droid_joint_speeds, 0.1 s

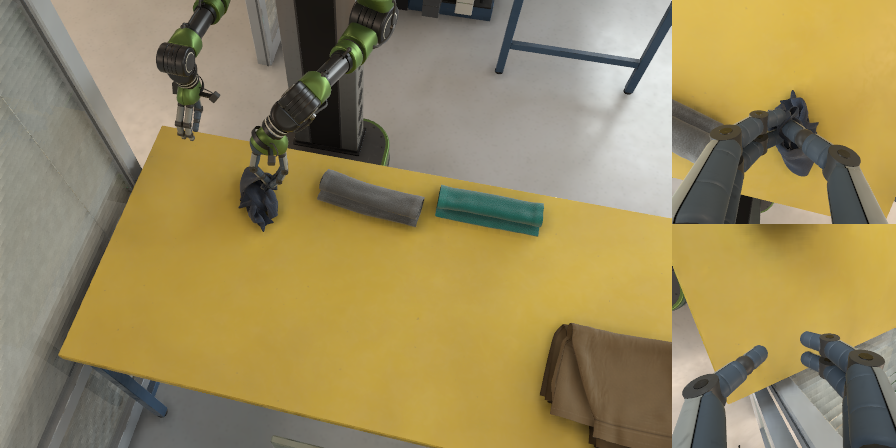R joints 2 -15 114 0 -110 -2, 405 -229 922, 47 0 -88, 88 0 47, 33, tips 0 -26 145, 12 25 147, -12 25 146. L joints -18 0 103 31 -64 113, 537 38 970, 34 0 -94, 27 -96 10, 0, tips 0 7 146, 12 -7 147, -12 -6 147. Torso joints 769. Base. Camera 1323 444 2328, -45 -14 -88, -24 97 -3

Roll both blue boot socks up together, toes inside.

[0.00, 0.00, 0.00, 0.00, 0.00, 0.00, 0.73, 0.000, 0.000, 0.000, 0.000, 0.000, 0.000, 0.000, 0.000, 0.000, -0.01, -0.03, 0.18, -0.07, -0.06, -0.04, 1.00, 0.000, 0.000, 0.000, 0.000, 0.000, 0.000, 0.000, 0.000, 0.000, 0.000, 0.000, 0.000, 0.00]
